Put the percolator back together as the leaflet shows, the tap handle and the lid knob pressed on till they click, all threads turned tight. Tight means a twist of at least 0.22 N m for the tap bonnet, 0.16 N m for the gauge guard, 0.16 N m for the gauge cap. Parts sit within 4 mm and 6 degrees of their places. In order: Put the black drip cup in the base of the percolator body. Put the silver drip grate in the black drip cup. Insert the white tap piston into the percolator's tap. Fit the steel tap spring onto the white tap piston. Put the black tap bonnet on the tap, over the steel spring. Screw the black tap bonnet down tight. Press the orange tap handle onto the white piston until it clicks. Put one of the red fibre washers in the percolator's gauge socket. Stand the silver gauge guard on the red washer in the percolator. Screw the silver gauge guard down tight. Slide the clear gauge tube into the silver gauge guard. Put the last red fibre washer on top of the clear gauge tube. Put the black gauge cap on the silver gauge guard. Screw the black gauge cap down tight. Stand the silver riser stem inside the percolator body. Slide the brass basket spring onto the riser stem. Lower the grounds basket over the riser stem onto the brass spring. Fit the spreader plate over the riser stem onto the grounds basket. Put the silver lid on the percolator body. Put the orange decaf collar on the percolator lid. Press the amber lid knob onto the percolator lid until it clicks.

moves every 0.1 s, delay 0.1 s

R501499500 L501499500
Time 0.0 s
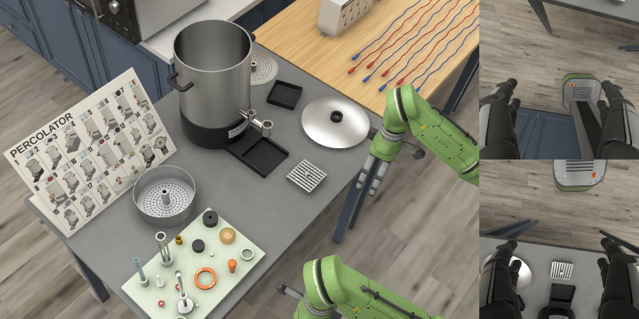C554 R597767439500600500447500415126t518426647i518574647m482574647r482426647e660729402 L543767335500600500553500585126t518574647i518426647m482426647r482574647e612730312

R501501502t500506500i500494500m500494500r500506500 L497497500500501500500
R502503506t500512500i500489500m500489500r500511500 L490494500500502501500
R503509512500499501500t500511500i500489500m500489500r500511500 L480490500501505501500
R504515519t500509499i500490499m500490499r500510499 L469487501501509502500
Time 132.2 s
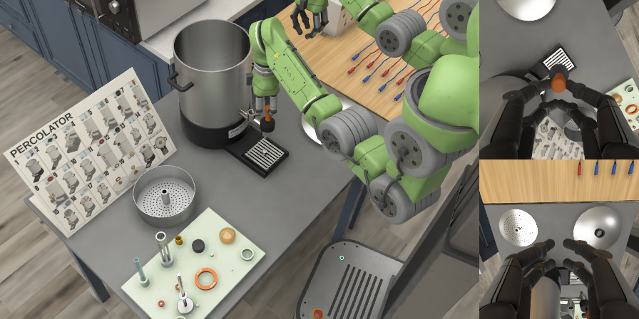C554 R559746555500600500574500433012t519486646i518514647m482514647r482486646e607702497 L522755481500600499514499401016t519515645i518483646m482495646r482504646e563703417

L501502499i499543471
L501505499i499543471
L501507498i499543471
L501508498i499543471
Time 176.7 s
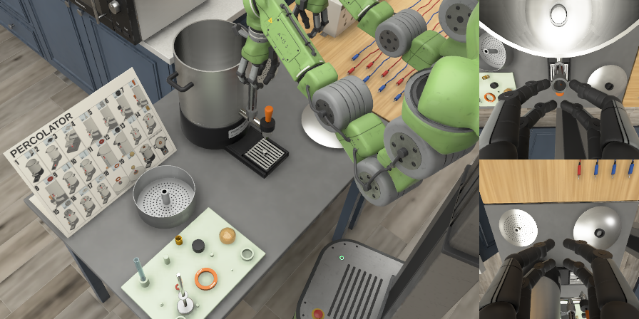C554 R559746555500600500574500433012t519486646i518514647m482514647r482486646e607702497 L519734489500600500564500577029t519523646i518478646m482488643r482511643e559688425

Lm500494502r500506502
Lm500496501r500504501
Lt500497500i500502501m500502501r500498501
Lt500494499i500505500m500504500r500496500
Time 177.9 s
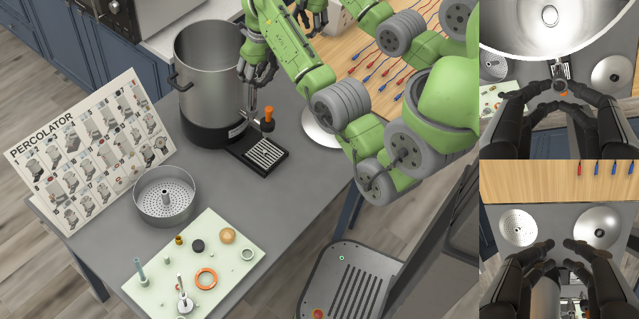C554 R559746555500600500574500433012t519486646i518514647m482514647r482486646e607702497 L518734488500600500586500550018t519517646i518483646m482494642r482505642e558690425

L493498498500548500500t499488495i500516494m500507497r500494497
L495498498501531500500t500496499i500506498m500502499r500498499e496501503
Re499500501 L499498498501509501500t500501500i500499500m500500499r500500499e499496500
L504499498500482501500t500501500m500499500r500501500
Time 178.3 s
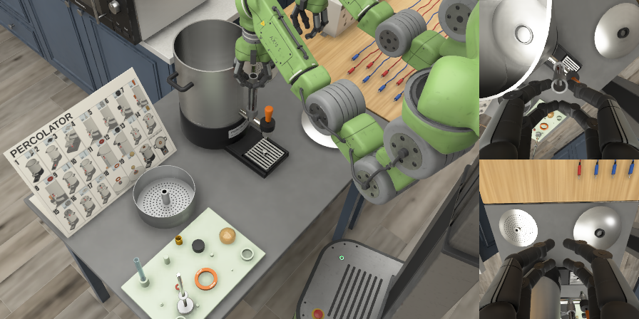C554 R559746555500600500574500433012t519486646i518514647m482514647r482486646e607702497 L515734488501600500599499490019t519518647i518483646m482494642r482506642e556692426

L507499499500461500500t500501500i500498500m500498500r500501500
L508499500500450500500t500502499i500498500m500498500r500502500e503496500
L508500501500448500500t500503499i500497500m500497500r500503500e503499501
L508500503500448500500i500498500
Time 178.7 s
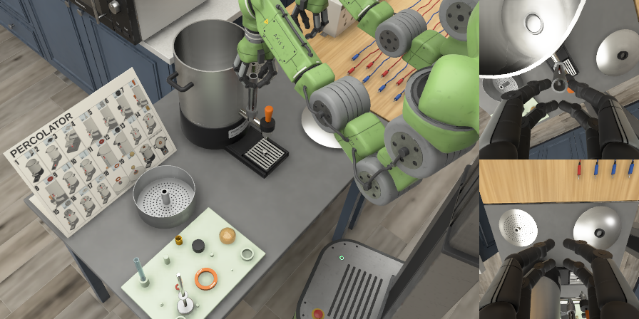C554 R559746555500600500574500433012t519486646i518514647m482514647r482486646e607702497 L517733488500600500594500533024t519521647i518480646m482492642r482508642e558689425

L506499504500451500500t500497500i500503500m500493504r500508504e502495502
L504500502500468500500i500505500e500500503
hold
Lt499500500i500501500r500501501
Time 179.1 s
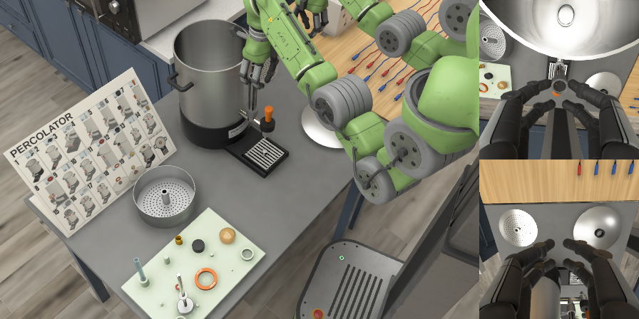C554 R559746555500600500574500433012t519486646i518514647m482514647r482486646e607702497 L519734490500600500557500582023t519520646i518481647m482486645r482514645e559688425

L500499497501504500500t500494498i500510496m500508497r500491497
L499499496501521500500t500487495i500519492m500517493r500482492
L497499494500539500500t500483493i500524489m500522490r500478489
L495499494500550500500m500515493r500485493
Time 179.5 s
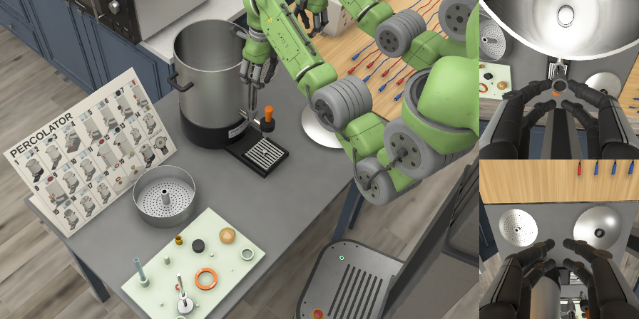C554 R559746555500600500574500433012t519486646i518514647m482514647r482486646e607702497 L519734489500600500564500577020t519519646i518483646m482492643r482508643e559689425

L493499495500552500500t500484494i500524490m500514494r500486494
L493499496500552500500m500513494r500487494
L494499497500548500500t500488496i500518493m500510496r500490496e495503503
L496499498500532500500t500496498i500506498m500503498r500497498e497500502
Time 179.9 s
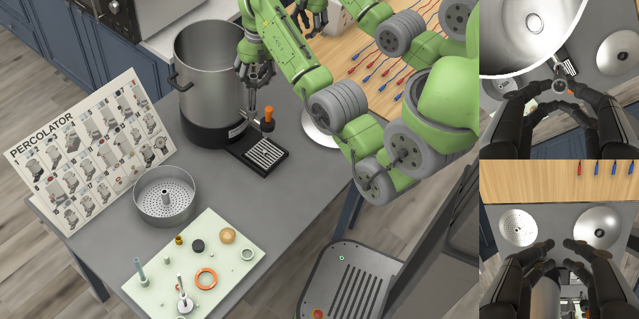C554 R559746555500600500574500433012t519486646i518514647m482514647r482486646e607702497 L516734488500600500599500516018t519518646i518483646m482494643r482505643e557692425

L499499498500509500500t500501500i500499500m500500499r500501500e499498501
L503499498500482500500t500501500m500499500
L507499498500461500500t500502500i500498500m500498500r500502500
L509499500500450500500i500498500m500498500r500502500
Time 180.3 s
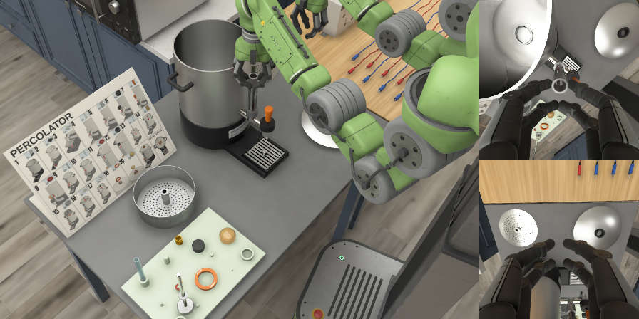C554 R559746555500600500574500433012t519486646i518514647m482514647r482486646e607702497 L515734488500600500600500499022t519520646i518482646m482493643r482507643e557691426

L508499501500448501500t500502500i500498500m500498500r500502500e504495500
L507499503500448501500e503499501
L506500504501452500500t500498500i500503500m500493503r500508503e501501503
L504499502501468500500t500496500i500504500e500499503
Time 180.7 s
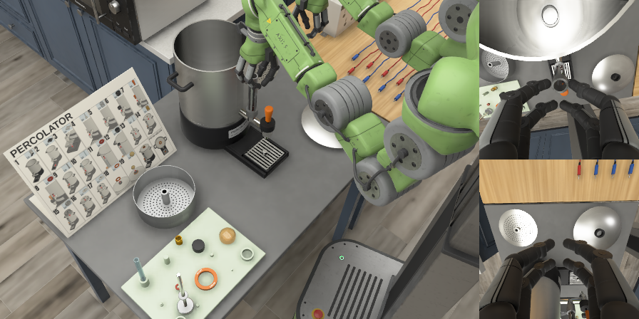C554 R559746555500600500574500433012t519486646i518514647m482514647r482486646e607702497 L518734489500600500577500564026t519522646i518479647m482491643r482509643e559689425

L502500499500487500500t500496500i500504500m500495503r500506503e499501502
L501499498t499500500i500502499m500499501r500500501
L500499498500504500500t500494498i500511496m500509497r500490497
L499499496500521500500t500487495i500520492m500519492r500481492
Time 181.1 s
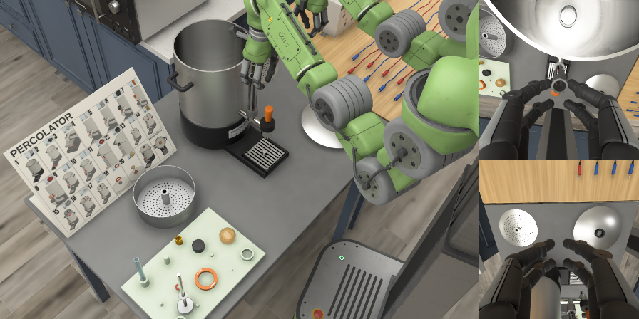C554 R559746555500600500574500433012t519486646i518514647m482514647r482486646e607702497 L519734490500600500555500583022t519519647i518481647m482484646r482516646e559688425

L497499494500540500500t500483493i500524489m500521489r500479489
L495499493500550500500t500485494i500522490m500514493r500486493
L493499494500552500500i500522491m500512495r500488495
L493499496500552500500i500521492m500511496
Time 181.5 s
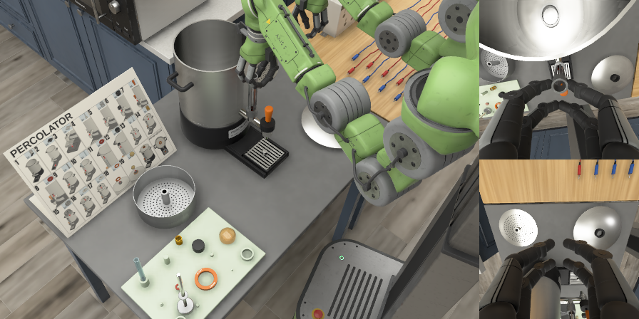C554 R559746555500600500574500433012t519486646i518514647m482514647r482486646e607702497 L518734488500600500586500550019t519518646i518483646m482495642r482505642e558691425

L494499497500548500500t500489496i500516494m500508496r500492496e494502503
L496499498501531500500t500496499i500506498m500503498r500497498e496499502
L499499498501509500500t500501500i500500499m500500499r500500499
L504499498500482500500t500501500i500499500m500499500r500501500
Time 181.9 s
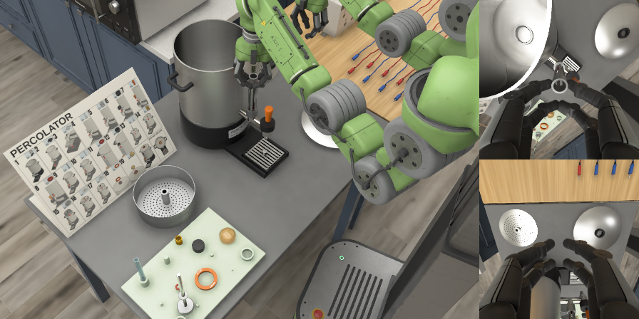C554 R559746555500600500574500433012t519486646i518514647m482514647r482486646e607702497 L515734488500600500600500490019t519518646i518483646m482494643r482506643e556692426

L507499498500461500500t500502500i500498500m500498500r500502500
L508499500500450500500t500502500i500498500m500498500r500502500e504492498
L508499501500448500500t500503500i500497500m500498500r500503500e503497502
Re499501501 L508500503500448500500t500501500i500498500m500498500r500502500e502496502
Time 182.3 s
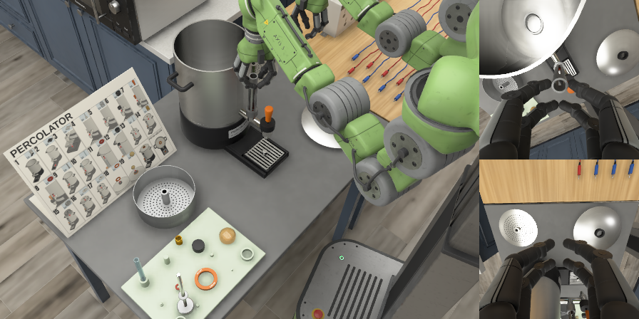C554 R559746555500600500574500433012t519486646i518514647m482514647r482486646e607702497 L517734488500600500594500533025t519521647i518480646m482492643r482508643e558689425

L506500503500452500500m500491502r500509502e502499503
L504499502500469500500m500490503r500510503e500500503
L502499500500487500500t499500500m500490503r500509503
Lr500506502
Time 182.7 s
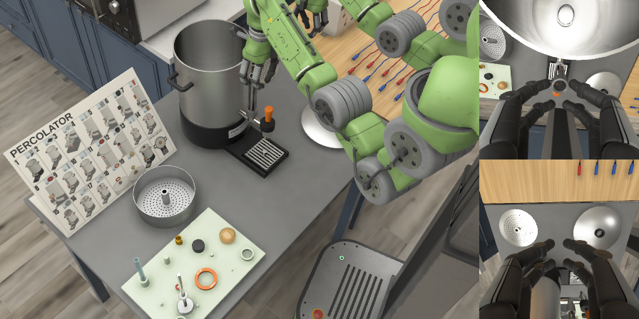C554 R559746555500600500574500433012t519486646i518514647m482514647r482486646e607703497 L519734489500600500557500582028t519522646i518478646m482485645r482515645e559689425

hold
Lt500497500i500502500m500502500r500498500
Lt500495500i500505500m500504500r500496500
L500500498t500495500r500496500
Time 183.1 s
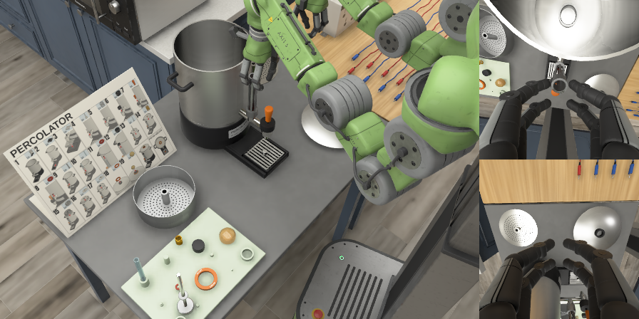C554 R559746555500600500574500433012t519486646i518514647m482514647r482486646e607703497 L519734490500600500555500583027t518522647i518479646m482480646r482520647e559689425

Lt500498499i500503499r500497499
L500500497500504500500t500493497i500511496m500510496r500489496
L499500495500520500500t500486494i500520492m500518492r500481492
L496499494500539500500t500483493i500523490m500520491r500480491
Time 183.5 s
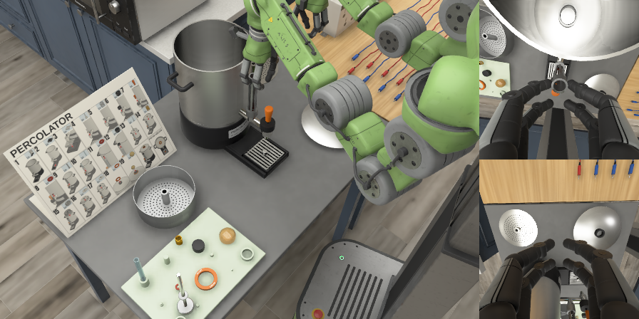C554 R559746555500600500574500433012t519486646i518514647m482514647r482486646e607703497 L519734490500600500557500582021t518519646i518482646m482485645r482514645e559689425

L494499493500549500500t500482493i500524489m500515493r500486493
L494499494500551500500m500512495
L493499496500551500500i500523490e495504502
L493499497500548500500t500487495i500518493m500509496r500491496e495501502
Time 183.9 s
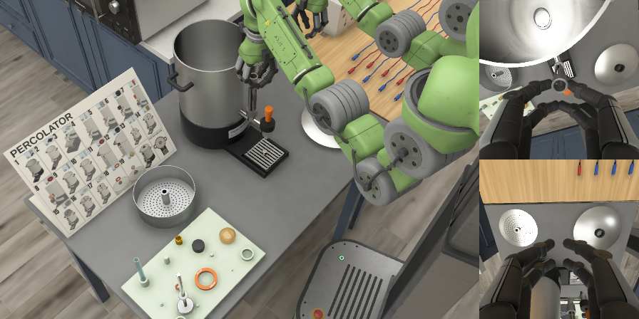C554 R559746555500600500574500433012t519486646i518514647m482514647r482486646e607703497 L517734488500600500594500535018t519518646i518483646m482494642r482505642e558692425

L496499498501531500500t500496499i500506498m500503499r500497499
L499499498501509500500t500501500i500499500m500499500r500501500
L504499498500482500500t500501500
L507500499500461500500t500502500i500499500m500498500r500501500
